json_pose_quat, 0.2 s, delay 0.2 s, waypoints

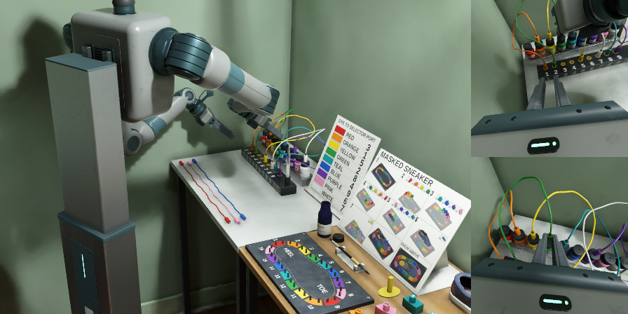R 809 -4 945, 71 -25 -66, -33 -94 -1, 12. L 691 160 939, 60 -42 -69, -57 -82 0, 21. Base. Camera -1036 -1377 1813, 69 61 -39, 66 -75 -1
{"right": {"position": [0.809, -0.004, 0.945], "rotation": [0.067, 0.899, -0.156, 0.404], "gripper": 0.012}, "left": {"position": [0.691, 0.160, 0.939], "rotation": [0.118, 0.876, -0.275, 0.378], "gripper": 0.021}, "base": [0.000, 0.000, 0.000]}

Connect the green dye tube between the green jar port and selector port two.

{"right": {"position": [0.808, -0.004, 0.923], "rotation": [0.072, 0.898, -0.154, 0.405], "gripper": 0.000}, "left": {"rotation": [0.120, 0.874, -0.274, 0.382]}, "base": [0.000, 0.000, -0.001]}
